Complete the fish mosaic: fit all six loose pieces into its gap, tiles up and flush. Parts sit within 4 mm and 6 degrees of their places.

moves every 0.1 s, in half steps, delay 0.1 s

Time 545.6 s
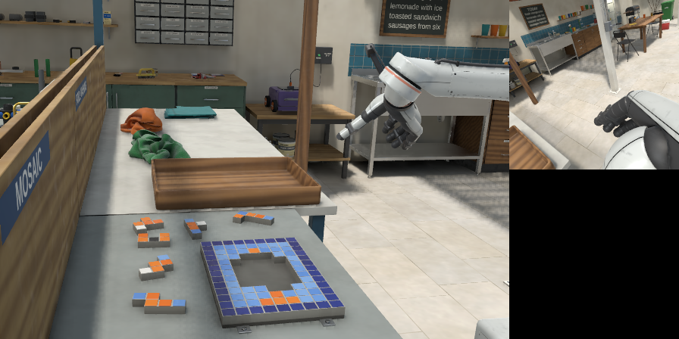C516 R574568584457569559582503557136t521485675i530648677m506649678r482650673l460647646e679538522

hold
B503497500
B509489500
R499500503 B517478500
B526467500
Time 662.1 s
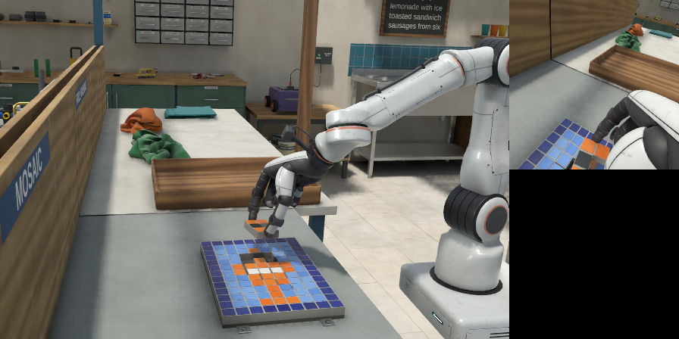C516 R509610534464592485466503594046t521520677i521612678m509564589r486561579l469560572e636519556

R500504500497536499500
R501510497497536499500
R501510497498536501500
R501510497498538501500
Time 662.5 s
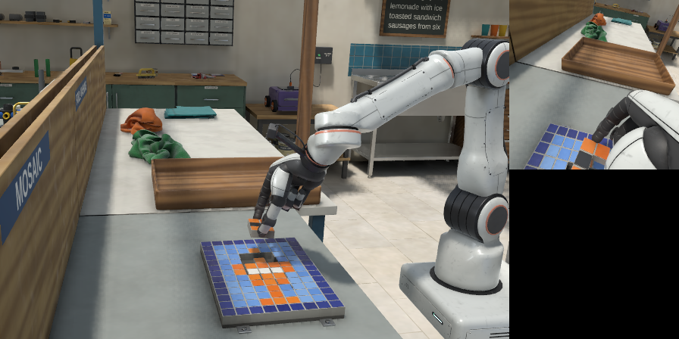C516 R508611533461592494494504600046t521520677i521612678m509564589r486561579l469560572e627520551

R501510497498536501500
R499510498500536500500
R500510500500536500500
R499510498498536501500
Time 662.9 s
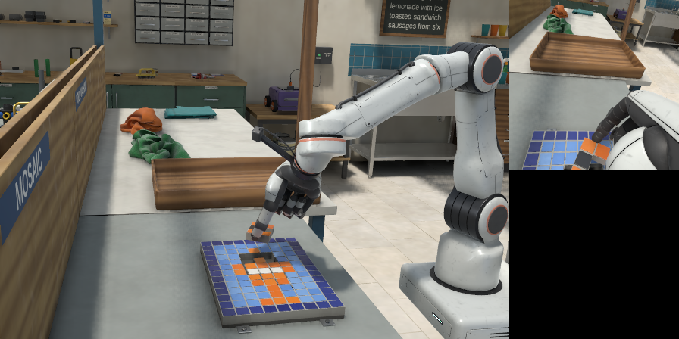C516 R508613533460591505522505597046t521520677i522612678m509564589r486561579l469560572e618522545

R499510498498536501500
R500508500498536501500
R500508500499536503500
R499508498499536503500
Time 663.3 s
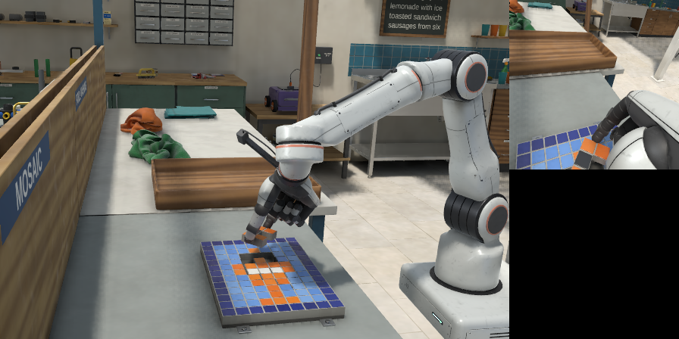C516 R508615533462591515548506587046t521520677i521612678m509564589r486561579l469560572e608526540

R499510498498536501500
R500510500498536501500
R500508500501536502500
R500508500501536502500
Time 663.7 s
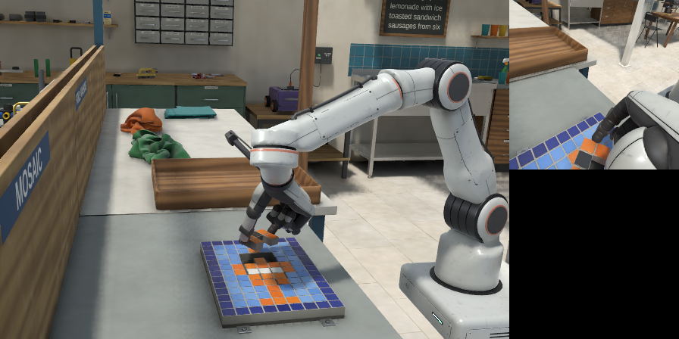C516 R508617533466591525571507570046t521520677i521612678m509564589r486561579l469560572e598531536

R499508498499536503500
R498508501499536503500
R498508501501534502500
R498508501501534502500
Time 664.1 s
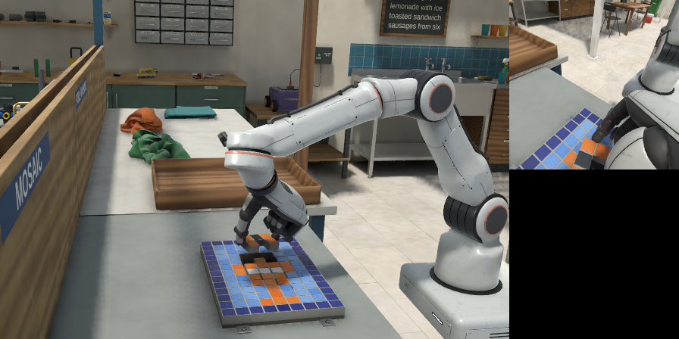C516 R508619533473590534587508548046t521520677i522612678m509564589r486561579l469560572e590537534

R500508500501536502500
R500506500499530503500
R498504501498520501500
R501500502500510500500
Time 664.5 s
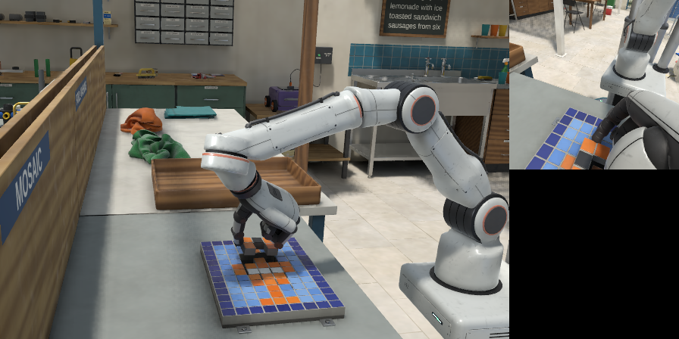C516 R508621533482590541597508524046t521520677i521612678m509564589r486561579l469560572e582543534

hold
hold
R501510502
R500522500500498500500
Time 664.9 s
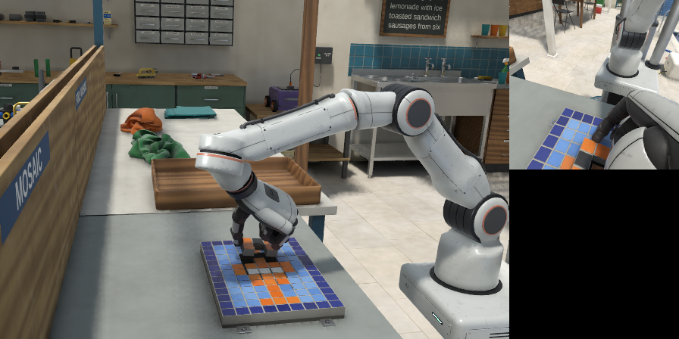C516 R508622533484590542598508520046t521520677i521612678m509564589r486561579l469560572e581544534

R502518499
R504506499500498500500
R508500498
R510500497499500498500
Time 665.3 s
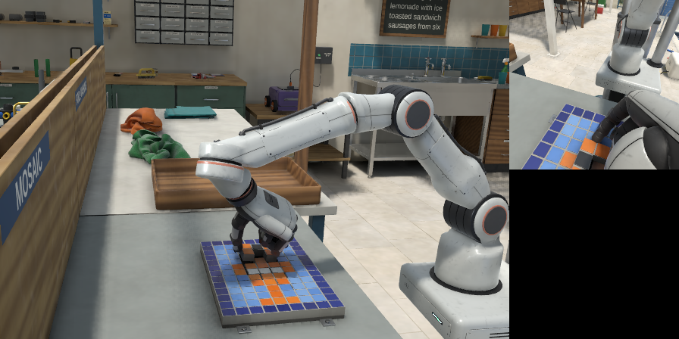C516 R508625533484589542597508521046t522520677i522612678m509564589r486561579l469560572e581545533

R504498499496500495500
R501502502493500492500
R498504507493500490500
R496504508493500490500
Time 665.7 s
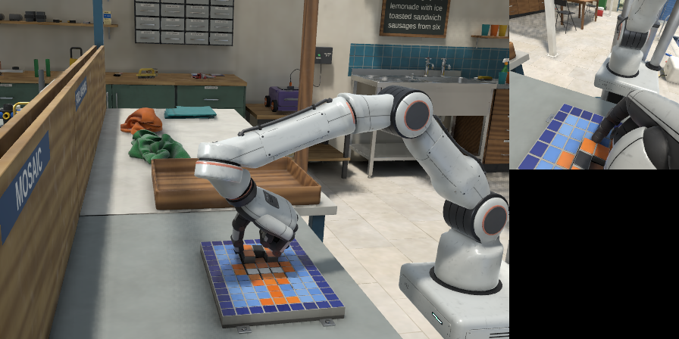C516 R508626532486591539598505521047t522519677i522611678m509564589r486561579l469560572e580545533

R497506505492500488500
R497506505495500489500
R499504504496502495500
hold
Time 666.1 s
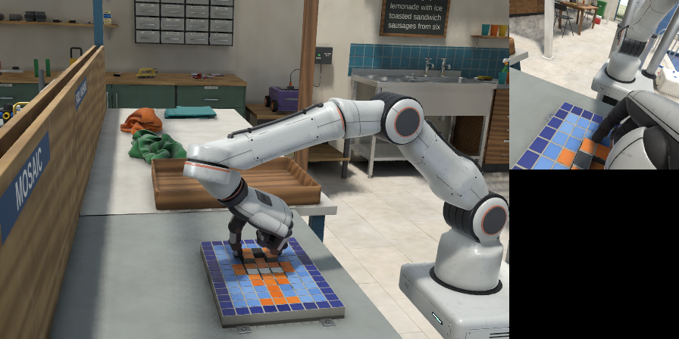C516 R508627533494594535598499521047t522519677i522611678m509564589r486561579l469560572e576549534

R501502504499500498500
hold
hold
hold
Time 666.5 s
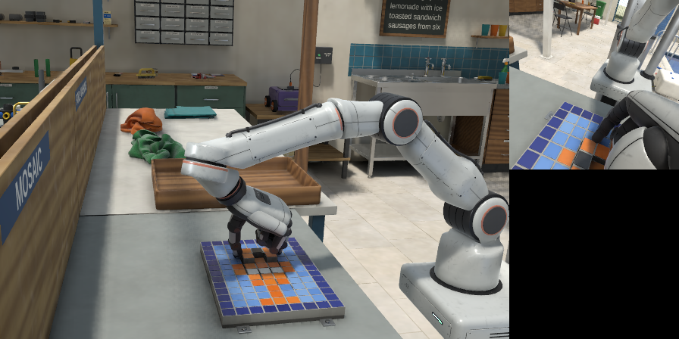C516 R508627533495594533598498521046t522520677i521612678m509564589r486561579l469560572e575549534

R503500501t502524497i502478497
Rt501508499i501493499
Rt500499500i500501500
Rt500499500i500501500
Rt500498500i500501500
Rt500498500i500502500
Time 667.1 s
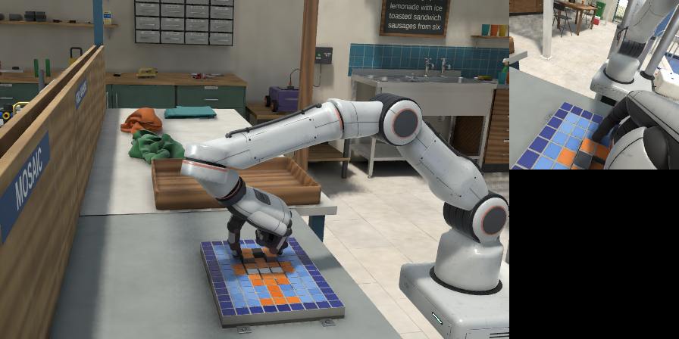C516 R508627533495594534598498521050t522518677i522614678m509564589r486561579l469560572e575549534

Rt500495500i500505500m500499503r500499502l500499502
Rt499489500i500510500m500499508r500500505l500500504
Rt499488500m500498510r500499506l500498505
Rt499490500m500499510r500499504l501497508
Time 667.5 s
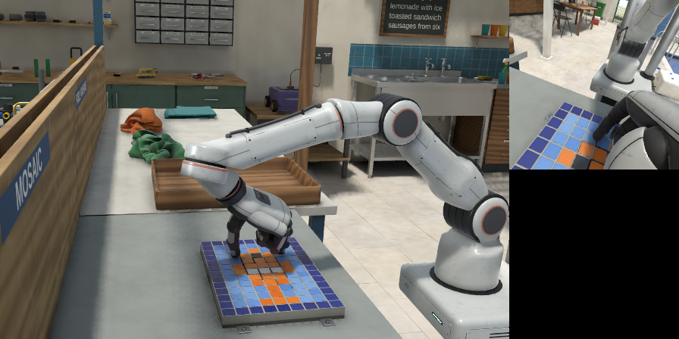C516 R508627533495594534598498521054t522515677i521618678m509563591r486561581l468559574e575549534

Rm500500507r500496506
Rt499498499m500500505r500498507l501498504
Rr500498505l501500502
Rt499499499r500500503l501500502
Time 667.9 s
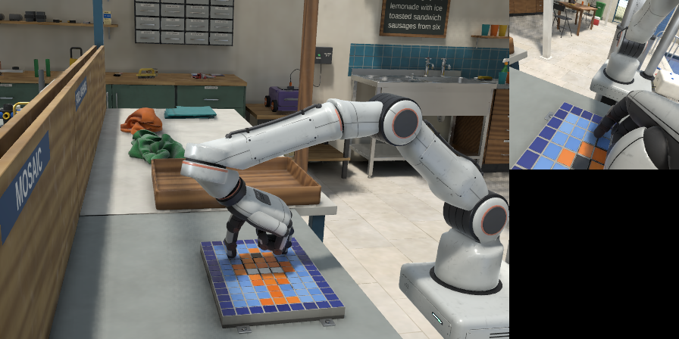C516 R508627533495594534598497521066t521505677i521624678m509562604r486557590l469556582e575549534

Rt499500500r500500502
R501496502500498500500t499501500
R503486501500492500500
R504472499500484500500t500499501i500503500
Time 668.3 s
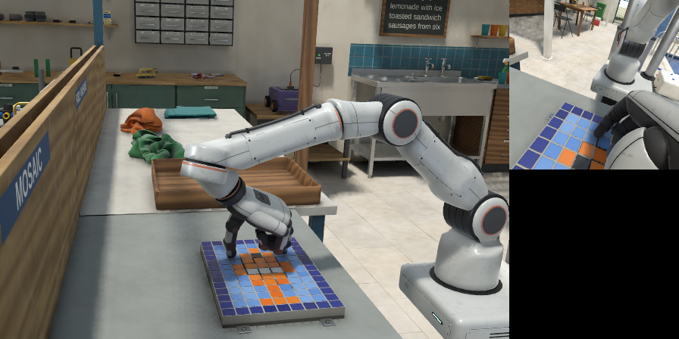C516 R508627533495594534598497522066t521506676i521624678m509561605r486557594l470556584e575550534

R506458494500476500500t501494501i500509500
R505452488500470500500t501488500i500514500
R503448484503466501500t501487500i500516499
R505448482503466501500t500486499i500514498
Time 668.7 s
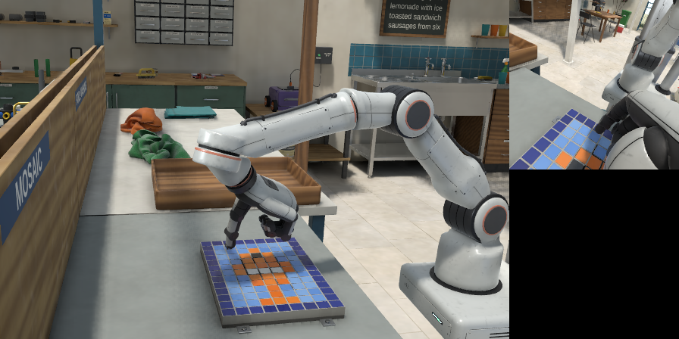C516 R508617530488594532591497541081t521496677i521637678m509561605r486557594l470556584e580545533

R504450480500468500500t500491498
R504452480500468500500t500495499
R505452477502466499500
R505452475502466499500
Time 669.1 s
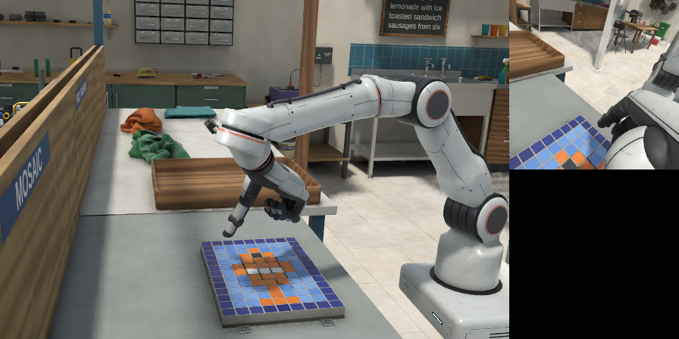C516 R508607525480594528578498563099t522485675i521648676m509561605r486557594l470556584e588539531

R503452476500466500500
R503454476501468502500
R504462480501474502500
R502474487500482500500
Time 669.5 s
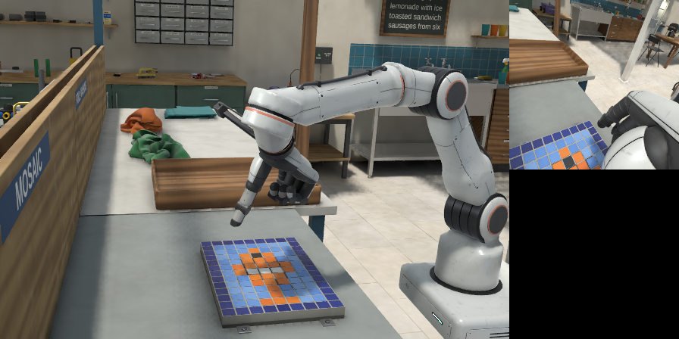C516 R508597519474594522560497580099t521484675i521648676m509561605r486557594l470556584e596534531

R503486495500490500500
R502494499
hold
hold
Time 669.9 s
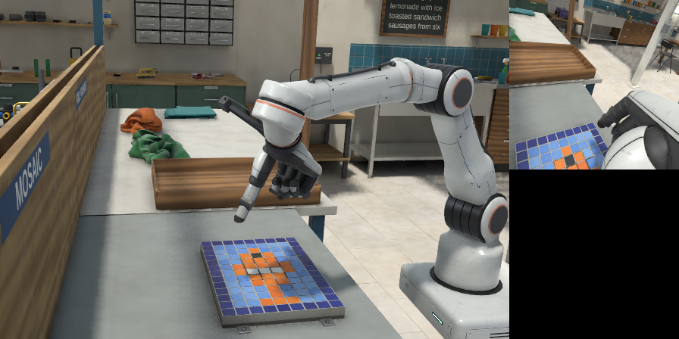C516 R508594518472594521554497584099t521484675i521648676m509561605r486557594l470556584e599533531

hold
hold
R501500504
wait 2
R503498503
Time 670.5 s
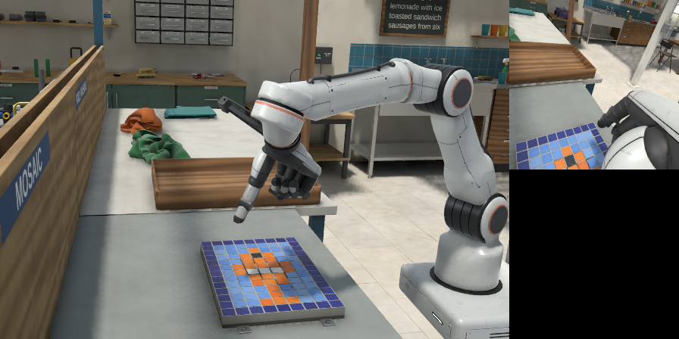C516 R508595518473594521554497584099t521484675i521648676m509561605r486557594l470556584e598533531

hold
hold
hold
hold
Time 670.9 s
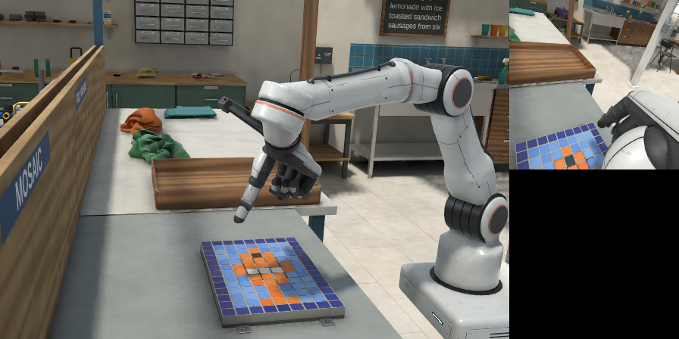C516 R508595518472594521554497584099t521484675i521648676m509561605r486557594l470556584e599533531

hold
hold
hold
hold
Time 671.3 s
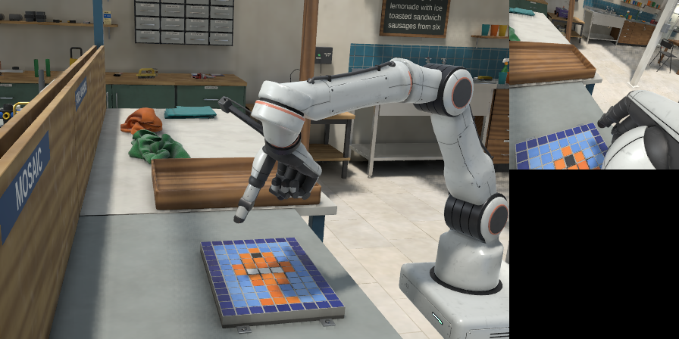C516 R508595518472594521554497584099t521484675i521648676m509561605r486557594l470556584e599533531

done
